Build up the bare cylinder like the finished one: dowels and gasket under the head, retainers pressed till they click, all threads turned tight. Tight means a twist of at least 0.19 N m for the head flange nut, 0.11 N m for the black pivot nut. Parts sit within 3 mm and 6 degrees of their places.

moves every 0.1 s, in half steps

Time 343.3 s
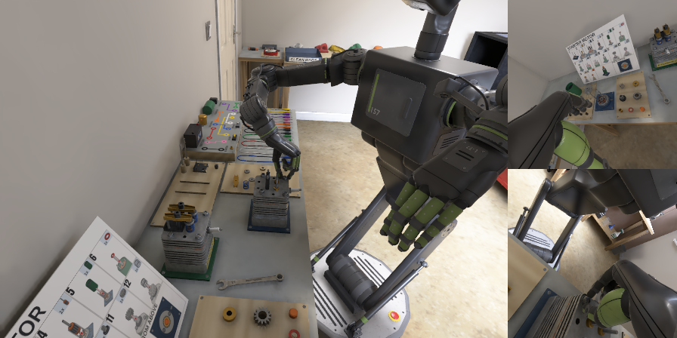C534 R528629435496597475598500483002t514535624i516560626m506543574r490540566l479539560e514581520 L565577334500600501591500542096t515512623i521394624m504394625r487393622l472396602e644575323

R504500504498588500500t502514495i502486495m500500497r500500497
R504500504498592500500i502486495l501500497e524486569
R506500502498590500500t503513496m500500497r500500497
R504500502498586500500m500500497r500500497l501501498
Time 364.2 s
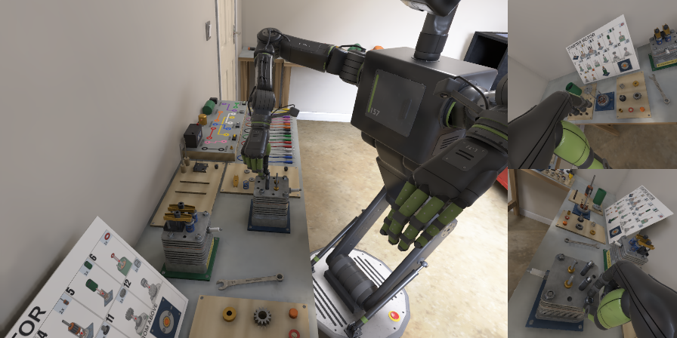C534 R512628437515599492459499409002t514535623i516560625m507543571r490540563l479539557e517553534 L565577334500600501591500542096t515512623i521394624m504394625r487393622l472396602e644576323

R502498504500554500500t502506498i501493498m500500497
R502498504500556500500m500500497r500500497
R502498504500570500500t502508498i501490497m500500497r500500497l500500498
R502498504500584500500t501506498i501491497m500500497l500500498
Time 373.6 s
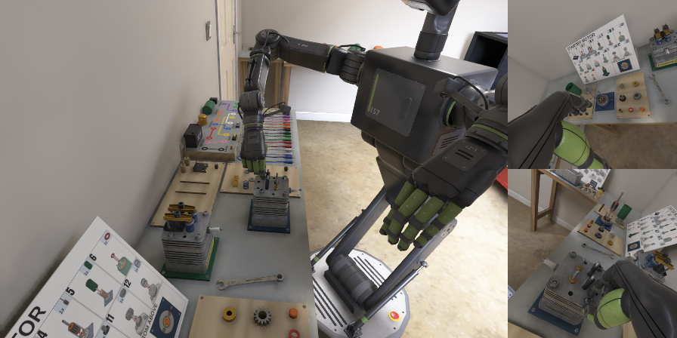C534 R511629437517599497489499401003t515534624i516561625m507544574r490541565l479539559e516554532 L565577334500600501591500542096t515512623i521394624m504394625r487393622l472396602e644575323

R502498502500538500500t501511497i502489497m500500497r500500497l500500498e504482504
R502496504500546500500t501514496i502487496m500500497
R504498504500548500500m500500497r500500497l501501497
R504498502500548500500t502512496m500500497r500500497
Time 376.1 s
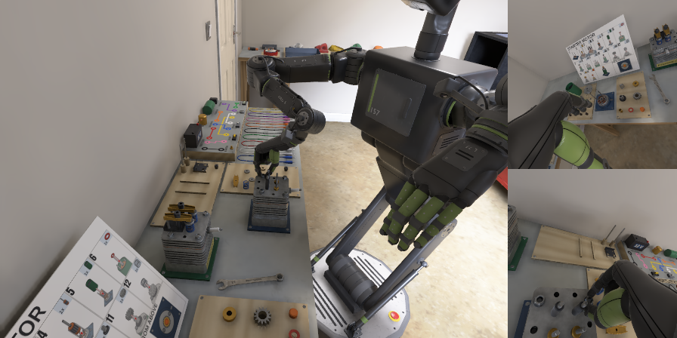C534 R512629436490598485413499549002t515536624i515561626m507545563r490542556l478542551e509568499 L565577334500600501591500542096t515512623i521394624m504394625r487393622l472396602e644575323

R500498504500444500500t500497500i500502499
R498498504500422498500i500501499e505472586
R496498506500406498500
R498498506498402500500e526474609
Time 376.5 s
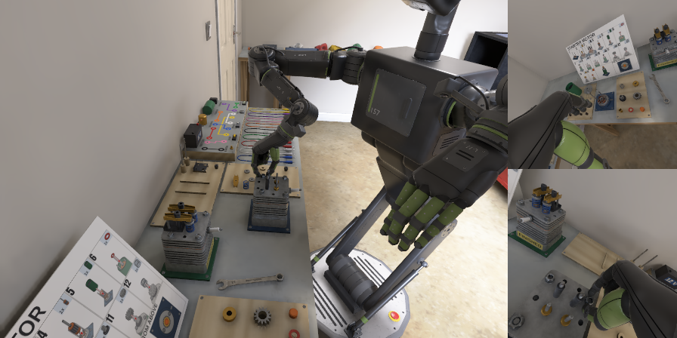C534 R512629436500598482400499497005t515534624i515563625m507545563r490542556l478542551e510563516 L565577334500600501591500542096t515512623i521394624m504394625r487393622l472396602e644575323

R498498504498400500500
R498498502500400500500
R498498502500406500500t500499500i500499500m500499503r500499502l500499502e526464553
R496498500498424500500t500498500l500499501e515452524 Le504498500
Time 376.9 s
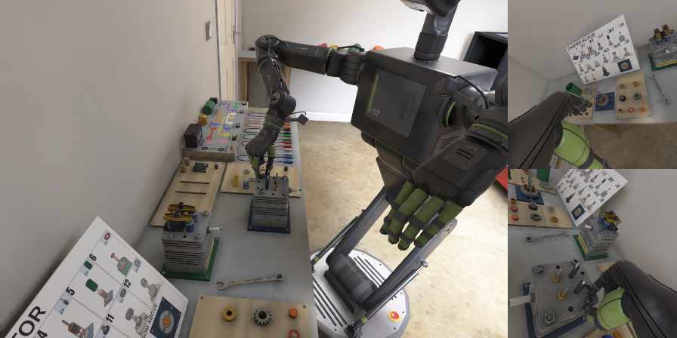C534 R512629437511599487429499430005t515533624i515563625m507544564r490542556l478542551e517557533 L565577335500600501591500542096t515512623i521394624m504394625r487393622l472396602e643576323

R496496500498444500500m500499504r500499504l500499503
R498498500500452500500
R500500500500456500500m500500502
R498498500500458500500m500500502r500500501l500500501
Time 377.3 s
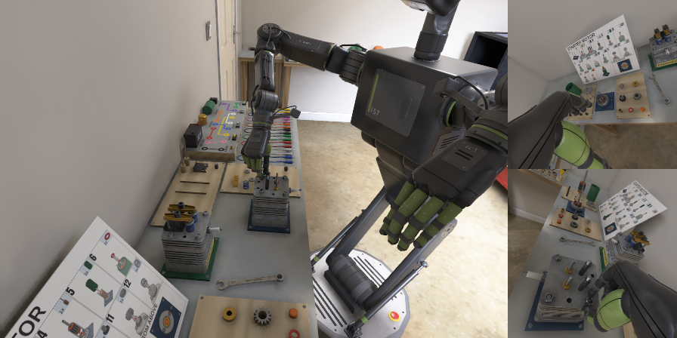C534 R512629437515599492461499408006t515532624i515562625m507543567r490541560l478541554e517548532 L565577334500600501591500542096t515512623i521394624m504394625r487393622l472396602e644575323

R498496500500458500500i500500501r500500502l500500502e496508496
R500498500500456500500t500499501m499500504e494548508
R502500502500462500500m499501503r500500502
R502498504498480500500m500500502r500500502l500500502
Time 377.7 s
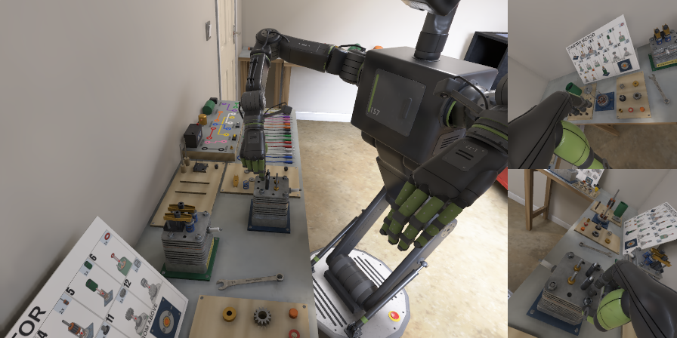C534 R511629436516599497489499401007t515531624i515563626m506543571r490541562l478541556e516554532 L565577335500600501591500542096t515512623i521394624m504394625r487393622l472396602e644575323

Ri500501499m500500503r500499503l501498503
Rr500499503
Ri500501500
Rl500500501
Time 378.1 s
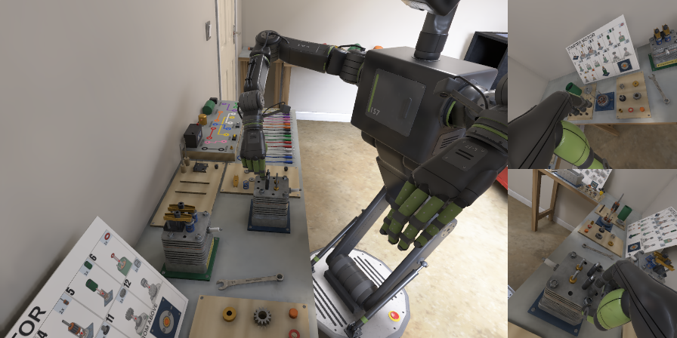C534 R511629437517599497492498400008t515531625i516564625m506543574r490540566l479539559e516555532 L565577335500600501591500542096t515512623i521394624m504394625r487393622l472396602e644575323

Rt501504500i500498500
R502498500t500505500i500495500
Rt500505499i500496499
Rt501508497i501492497m500500498r500500498l500500498
Rt501510497i501491497m500500497r500500497l501500497
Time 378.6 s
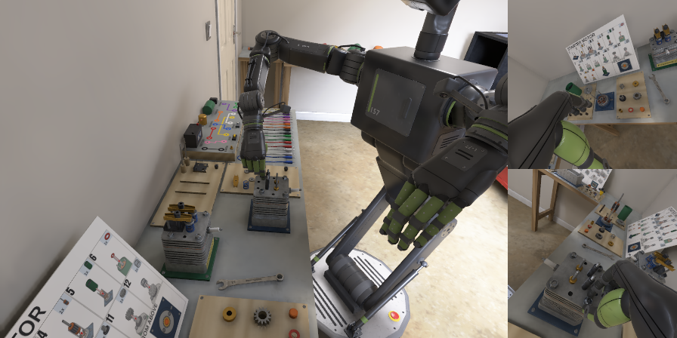C534 R511629436517599497492498400003t515534624i516560625m506543574r490540565l478539559e516555532 L565577335500600501591500542096t515512623i521394624m504394625r487393622l472396602e644575323

R502498502500516500500m500500497
R502498504500536500500i501493498m500500497r500500497l501501497e506480508
R502498504500546500500m500500497r500500497
R504498504500548500500t501506498i501495498m500500497l500500498e504494508
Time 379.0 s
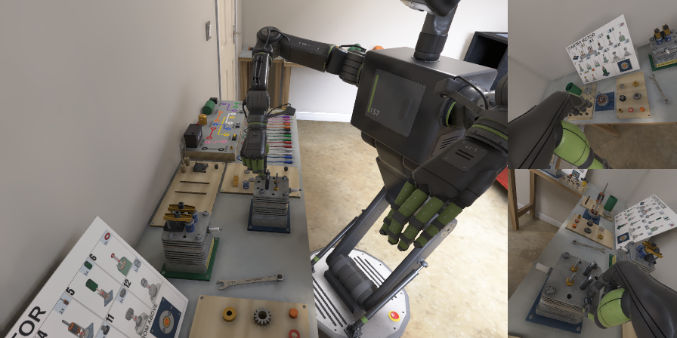C534 R511629437516599494471498404001t515535624i516559625m507544570r490540561l479540555e517551533 L565577334500600501591500542096t515512623i521394624m504394625r487393622l472396602e644575323

R504498502500550500500t501504499i501496499m500500497r500500497l500500498
R502498502500550500500t502505498i501495498m500500497l500500498
R502498504500552500500t503507498i501492498m500500497r500501498l500501498
R504498504500566500500t503509497i501491497m500500497r500501498l500501498
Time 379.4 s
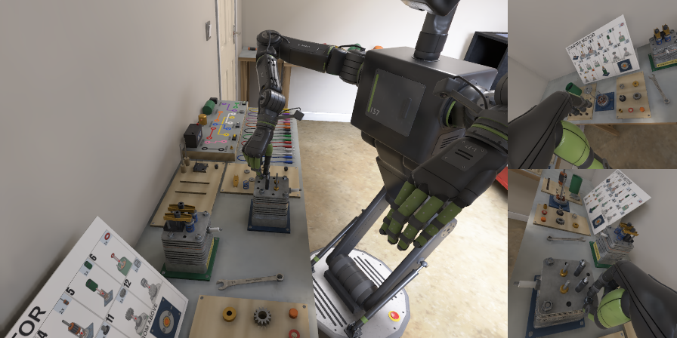C534 R512629437512599488438499422002t514535624i516560625m507544566r490540559l479540553e517556535 L565577335500600501591500542096t515512623i521394624m504394625r487393622l472396602e644575323

R504498502498582500500t502507498i501492498e483532465
R506498502498594500500t501507498i501490497m500501498r499501498l500501499
R506498502500600500500t502509497i502489496l500501499e467520405
R506498500500604500500t502510497i502487496r499501499
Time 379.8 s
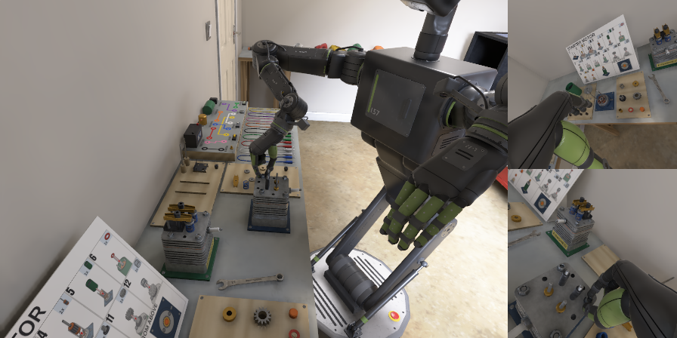C534 R512629437503598482403499477001t515536624i516560625m507545563r490541557l478541551e512562523 L565577335500600501591500542096t515512623i521394624m504394625r487393622l472396602e644575323

R506498500500604500500t502511496i502487495r500502499e478524377
R506498500502596500500
R506496500502580500500t502512496e495520412
R506496500502552500500e498504444
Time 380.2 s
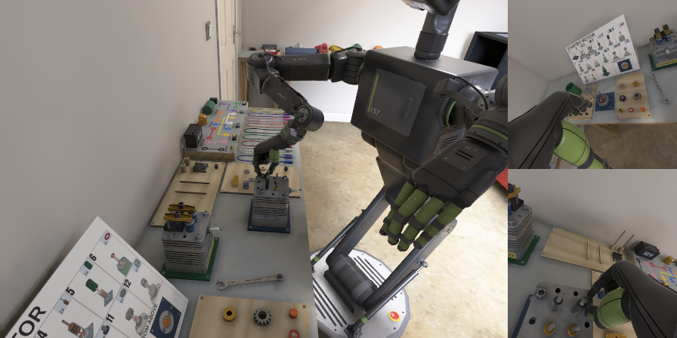C534 R512629436491598483411499545001t515536623i516559625m507545563r490543556l478542551e509567501 L565577334500600501591500542096t515512623i521394624m504394625r487393622l472396602e644575323

R504496502502522500500
hold
hold
Rt502506498i502491497
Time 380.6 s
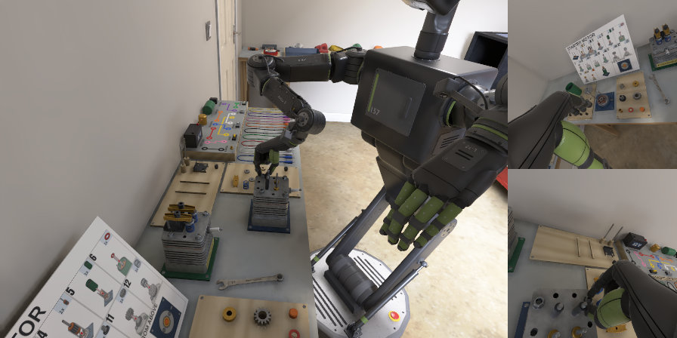C534 R512629436489598485416499554001t515537623i516560625m507545563r490543556l478542551e509567498 L565577335500600501591500542096t515512623i521394624m504394625r487393622l472396602e644575323

R502498502500494498500t501503499i501496499
R502498502500486498500t499500500i499500500
R502498502500466500500t499498500i499502500
R500498504500444500500
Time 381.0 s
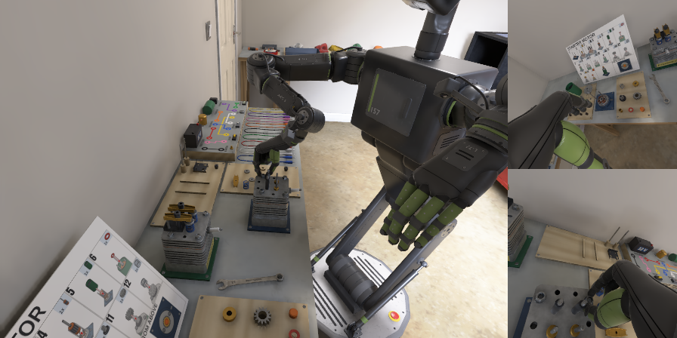C534 R512629436491598484409499542003t515536623i515562625m507545563r490543556l478542551e509566501 L565577334500600501591500542096t515512623i521394624m504394625r487393622l472396602e644575323

R498498506500422500500e507472580
R496498506498406500500
R498498504498400500500e524474615
R498498504500400500500
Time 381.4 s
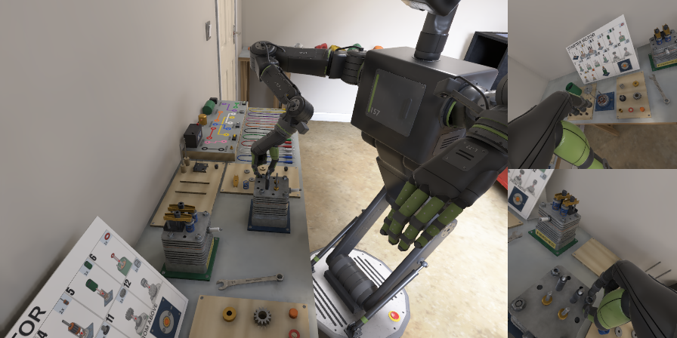C534 R512629436502598482403498477005t514534623i515563625m507545563r490543556l478542551e512560521 L565577335500600501591500542096t515512623i521394624m504394625r487393622l472396602e644575323

R498498502500404500500
R498498500500408498500e526472557
R498498500498426498500e515454522
R498496500498446500500t500498500i500499500m500499504r500498503l500499503
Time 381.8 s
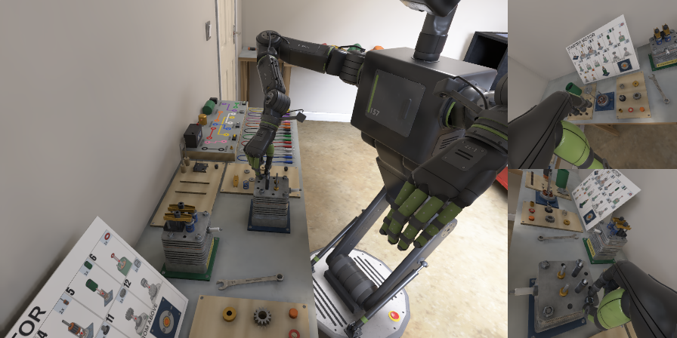C534 R512629437513598488437499422005t514534623i515563625m507545563r490543556l478542551e517553533 L565577335500600501591500542096t515512623i521394624m504394625r487393622l472396602e644575323

R498496500498456500500m500499505r500498504l500498504
R500500500500458500500m500500502r500499502l500499501
R498498500500460500500m500500502r500500502l500500501
R498498500500460500500t501499501m500500502r500500502l501500502e496502490
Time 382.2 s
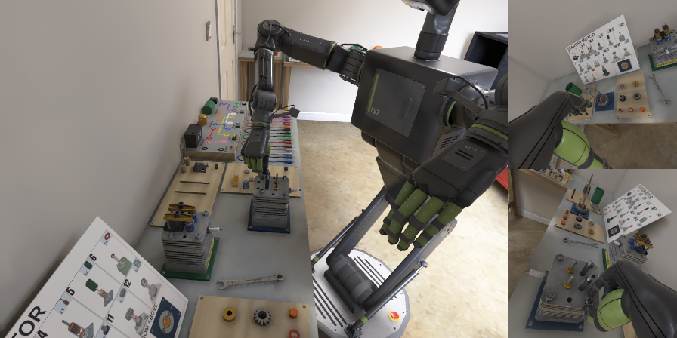C534 R512629437516598493465499406006t514532623i515562625m507544567r490542559l478540553e517545530 L565577335500600501591500542096t515512623i521394624m504394625r487393622l472396602e644575323

R498498500500460502500i500501500m499501504r500499505l500500502e494540506
R502498502500460500500m500500502e494558510
R502498504498470500500m500500502r500500502l500500502
Rm500500502r500500501
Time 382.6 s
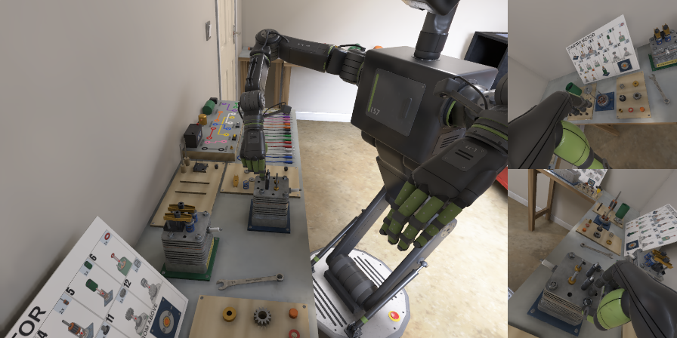C534 R511629436517599497491498400007t515531624i515563625m507544570r490541563l478540556e516554532 L565577335500600501591500542096t515512623i521394624m504394625r487393622l472396602e644575323

Rt500499500r500500502
Rm500500502l500500501
Rm500500502l500500501
Rr500500501
Rt500505500i500496500m500500502l501499502
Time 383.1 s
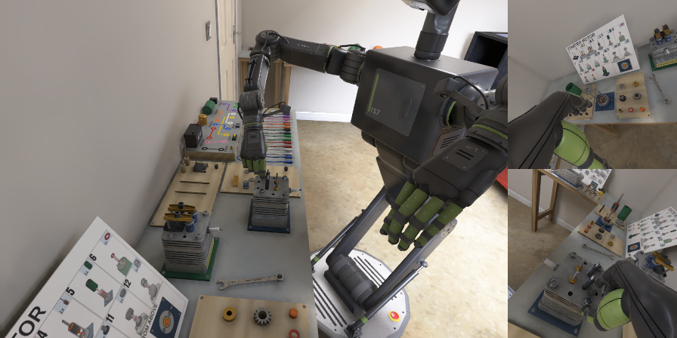C534 R511628437517599497492498400008t515530624i515563625m507544573r490541565l478540558e516555532 L565577334500600501591500542096t515512623i521394624m504394625r487393622l472396602e644575323

hold
R502496502i500496500
Rt500503499i500497499
R502498502502506500500t501508497i501492497m500500498r500500498l500500498
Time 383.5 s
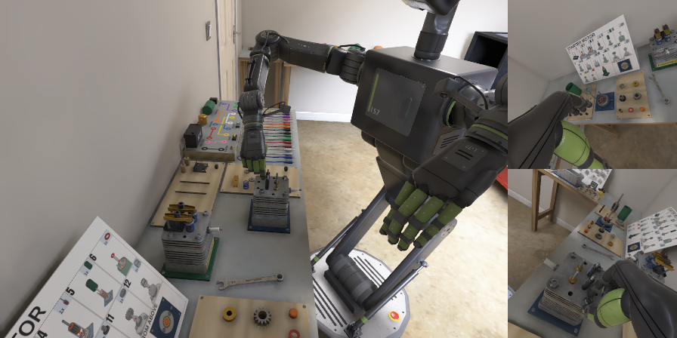C534 R511628437517599497492498400003t515534625i515560626m507544574r490541566l479539560e516554532 L565577335500600501591500542096t515512623i521394624m504394625r487393622l472396602e644575323

R502498502502522500500t502513495i502487495m500500497r500500497
R502498502500538500500t502513496l501500497
R502498504498546500500t502513496m500500497r500500497l501501497e506482506
R504498504498546500500m500500497r500500497
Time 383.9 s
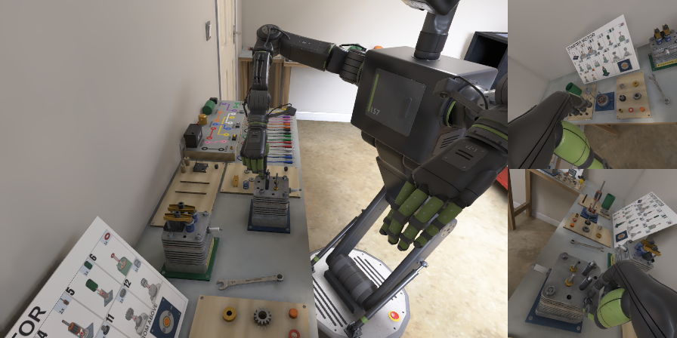C534 R511629437516599493468499405001t515536624i516559625m507544571r490541563l479539556e517550533 L565577334500600501591500542096t515512623i521394624m504394625r487393622l472396602e644575323

R504498504500546500500m500500497l500500498
R502498502500548500500m500500497r500500497l500500498
R502498502500552500500
R504498504500566500500t503512496i502488496m500500497r500501497l500501498
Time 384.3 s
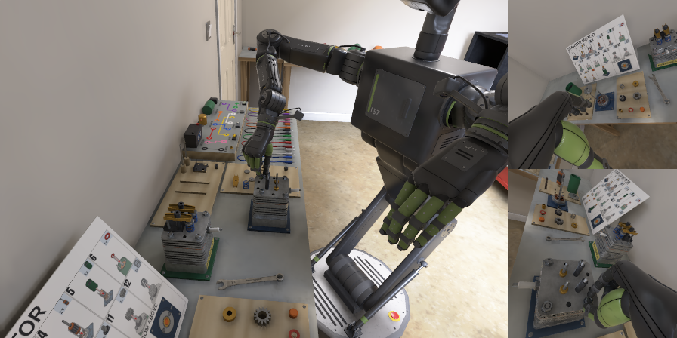C534 R512628437512599488437498422001t514536624i516559625m507544567r490540559l479540554e517555534 L565577335500600501591500542096t515512623i521394624m504394625r487393622l472396602e644575323

R504498504500582500500e481526465
R504498502500594500500i502487496m500500497r500501498l500501498
R506498500500600500500e467524405
R506498500500604500500m500501498r499501498e470524385
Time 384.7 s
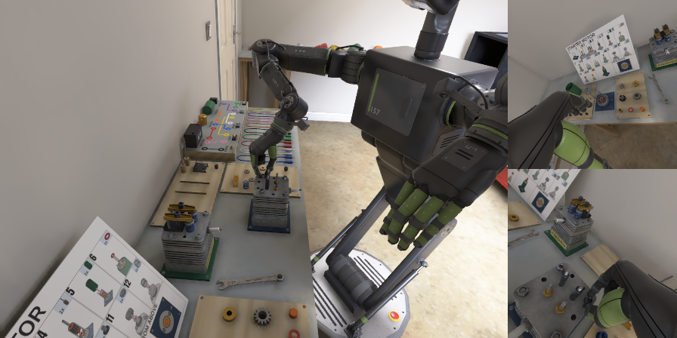C534 R512628437503598482402499479001t515536624i516559625m507544564r490541557l478541552e512561522 L565577335500600501591500542096t515512623i521394624m504394625r487393622l472396602e644575323

R506498500500604500500
R506498500502594500500e489524392
R506498500502578500500
R504496500502550500500
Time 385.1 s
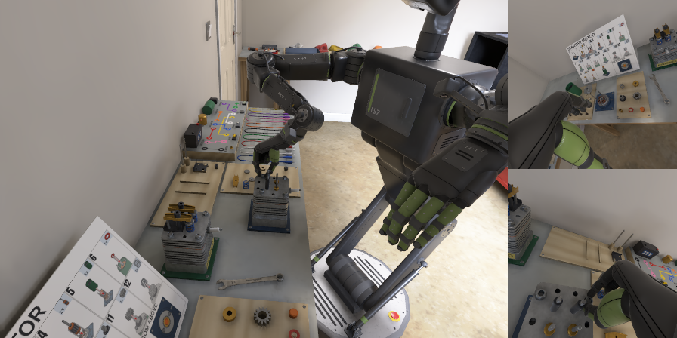C534 R512629436490598484411499546001t515536624i516560625m507545563r490542556l478541551e509567500 L565577334500600501591500542096t515512623i521394624m504394625r487393622l472396602e644575323

hold
hold
hold
hold
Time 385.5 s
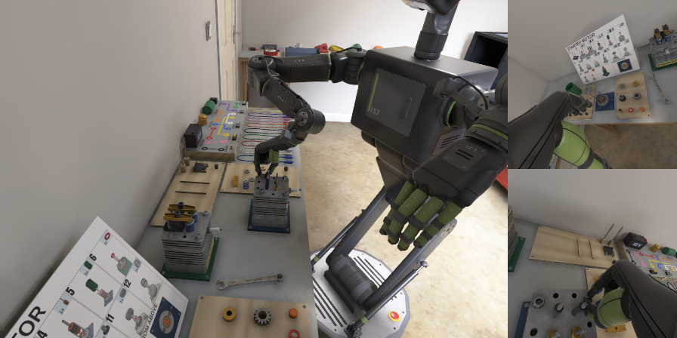C534 R512628436489598485415499553001t515536624i516560625m507545563r490542556l478541551e509568498 L565577335500600501591500542096t515512623i521394624m504394625r487393622l472396602e644575323

hold
R502498502500496500500t501507498i501491497r500501500
R502498502500486500500t500502499i500498499r500501500
R502498504500464500500t500498500i500501500r500499500
R500498504500444500500t500497500i500503500r500499500e500474554
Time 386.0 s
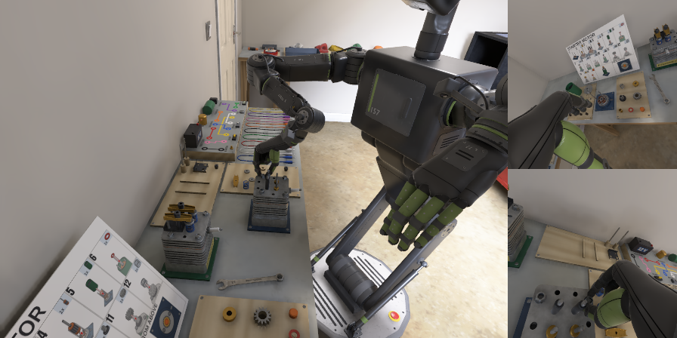C534 R512629436491598484409499542003t515536624i515561625m507545563r490542556l478541551e509566501 L565577334500600501591500542096t515512623i521394624m504394625r487393622l472396602e644575323

R498498506500422498500t500497500
R498498506500406498500
R498498504498400500500t500498500m500500501e524476615
R498498504498400500500i500499500m500500502r500500501l500499501
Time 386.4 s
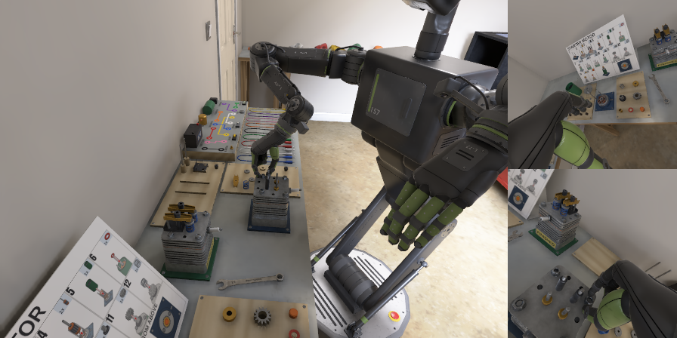C534 R512628436503598483403499477007t515533624i515564625m507545563r490542556l478541551e512561522 L565577335500600501591500542096t515512623i521394624m504394625r487393622l472396602e644575323

R498498502500402500500m500499503r500499502
R496500500500406500500t501499501m500499505r500499504l501498503e524462555
R496498500498424498500m499501504l501499505
R498496500498442498500t500499501i499500500m499500506r500499506
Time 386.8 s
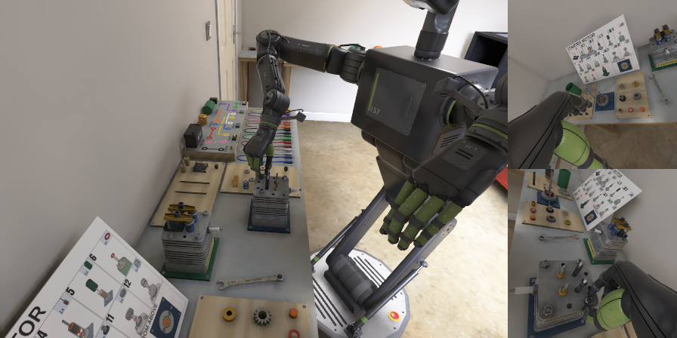C534 R512628437513599489438499421007t515531624i516563625m507544568r490541560l479539554e517554534 L565577335500600501591500542096t515512623i521394624m504394625r487393622l472396602e644574323

R500498500498454500500t500499500m500500502r500500505l500500503e502462488
R500498502498456500500m500500502r500500504l500500502
R498496502500456500500m500500502l500500502e497478480
R496496500500458502500r500500501e496516496
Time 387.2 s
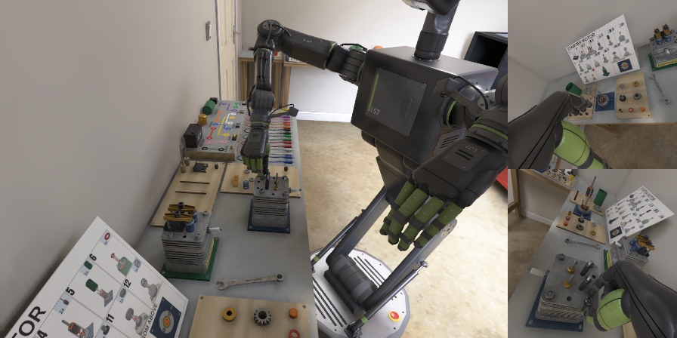C534 R511628437516598493468499405008t515531624i515563626m506545571r490540565l479539558e517546531 L565577334500600501591500542096t515512623i521394624m504394625r487393622l472396602e644575323

R500500500500458500500r500500501l500500501e494548506
R502500502500464500500m500499501
R504498502498480500500m500499501
hold
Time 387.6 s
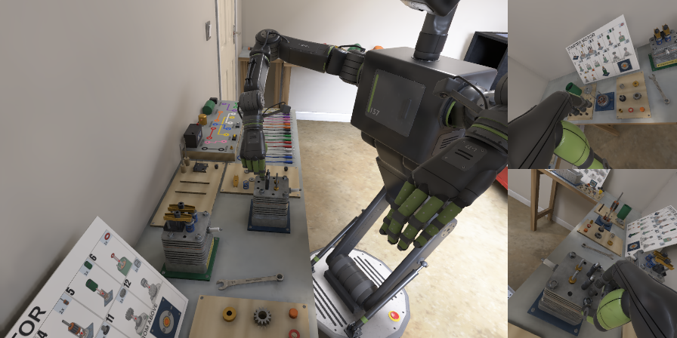C534 R511628436517599497491498400008t515530624i515563626m506544573r490540566l478539559e516554532 L565577335500600501591500542096t515512623i521394624m504394625r487393622l472396602e644575323

R502498502500498500500m500500501
hold
hold
Rt500505500i501495500
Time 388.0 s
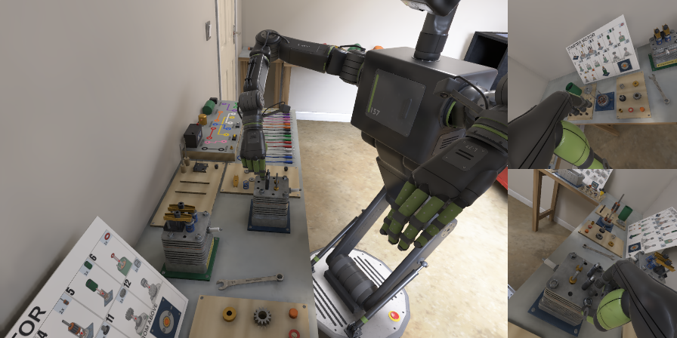C534 R511628436517599497492498400008t515531624i515563626m506544574r490540566l478539559e516554532 L565577334500600501591500542096t515512623i521394624m504394625r487393622l472396602e644575323

hold
Rt500501500i500498500
R502498502500504500500t501505498i501494498m500500499r500500499
R502498504502522500500t501511496i502489496m500500497r500500497l501500498
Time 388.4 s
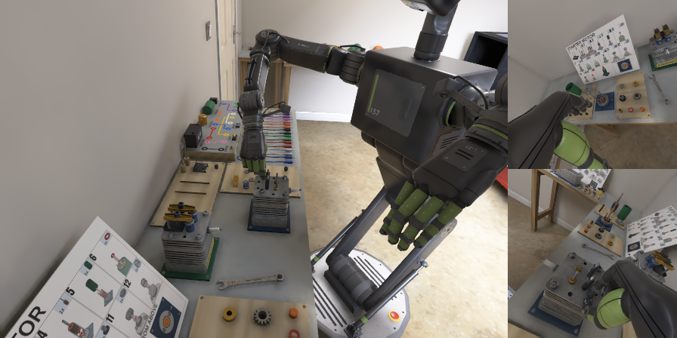C534 R511628436517599497489499401003t515534624i516559625m506544574r490540565l478539559e516554532 L565577335500600501591500542096t515512623i521394624m504394625r487393622l472396602e644575323

R502500504502538500500t501514495i502486495e504476502
R502498504500546502500m500500497r500500497l501501497e506484510
R504498504498548500500m500500497r500500497
R504498504498548500500m500500497l501500498
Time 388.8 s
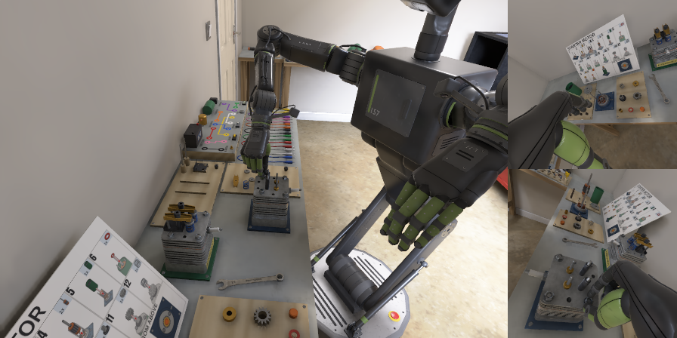C534 R512629437515599491457499410001t514536623i516559625m507544570r490540562l479540556e517551533 L565577334500600501591500542096t515512623i521394624m504394625r487393622l472396602e644575323

R504498504500548500500t503511497m500500497r500500497l500500498
R502498504500552500500m500500497l500500498
R504500504500568500500
R506498504500584500500m500500497r500501497l500501498
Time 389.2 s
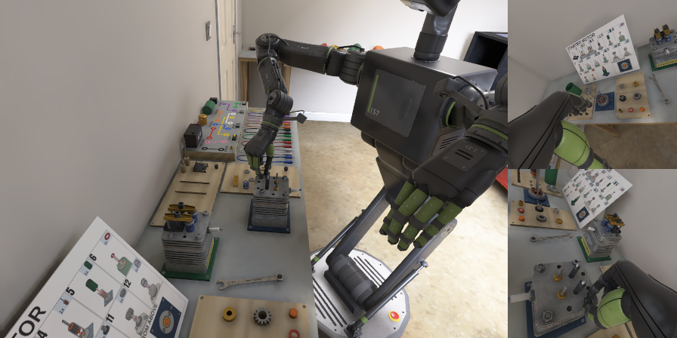C534 R512628437510598485421499438001t515536624i516559625m507544567r490540559l479540554e517557534 L565577335500600501591500542096t515512623i521394624m504394625r487393622l472396602e644575323

R506498504500594500500e472524431
R506500502500600500500m500500497l500501498
R506498502500602500500e472520383
R506498500502604500500m500501498r500501499l500501499
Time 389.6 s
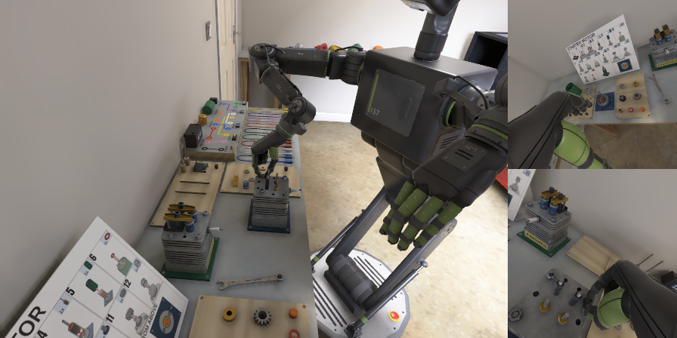C534 R512628436498598481400499508001t515536624i516559625m507544564r490541557l478541551e511562516 L565577335500600501591500542096t515512623i521394624m504394625r487393622l472396602e644575323

R506498500502594500500
R506498500502580500500e497526412
R506498502502552500500r499502499
hold
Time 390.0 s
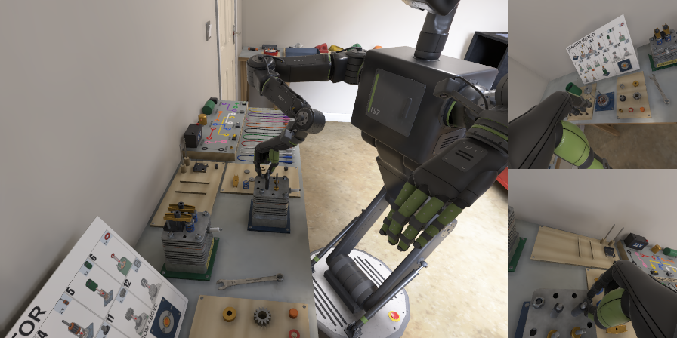C534 R512629436489598485416499554001t515536624i516559625m507545563r490543556l478542551e509567499 L565577334500600501591500542096t515512623i521394624m504394625r487393622l472396602e644575323

R504498502
hold
Rt501510497i502487496
R504498502502496498500t500504499i501494498
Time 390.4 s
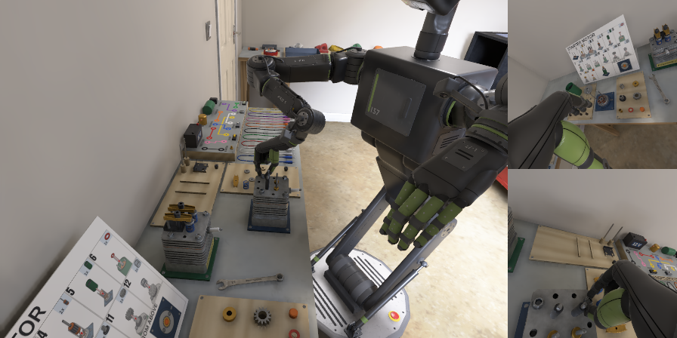C534 R512629436489598485415499553002t515536624i516559626m507545563r490543556l478542551e509568498 L565577335500600501591500542096t515512623i521394624m504394625r487393622l472396602e644575323

R504498502500490498500t500499500i500501500
R502498502500472500500t500497500i500502500
R500498504500450500500t500496500i500502500
R500498506500428500500t500497500e504474572
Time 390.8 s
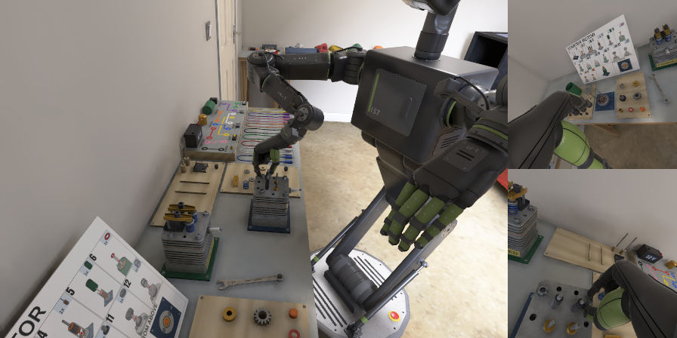C534 R512628436494598483404499528006t515533624i515563626m507545563r490543556l478542551e509566503 L565577334500600501591500542096t515512623i521394624m504394625r487393622l472396602e644575323

R498500506500410498500t500499500
R498498504500402498500i500500499
R498498504500398500500e529476607
R496498502498400500500m500500501r500499501
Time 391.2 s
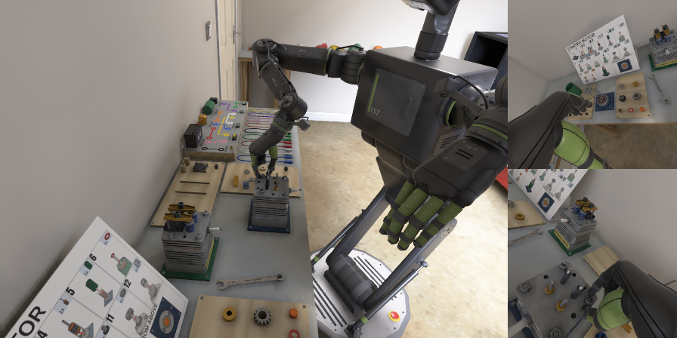C534 R512629437506599484410499456007t515532624i516563625m507545563r489543555l478542551e513560525 L565577335500600501591500542096t515512623i521394624m504394625r487393622l472396602e644575323

R498498500498402498500e528466565
R498498500500418500500m500500502r500499502l500499501
R496496500498440500500t500499500m500499504r500499503l500499503e508460508
R498498500498452500500m500500502r500500502l500498502
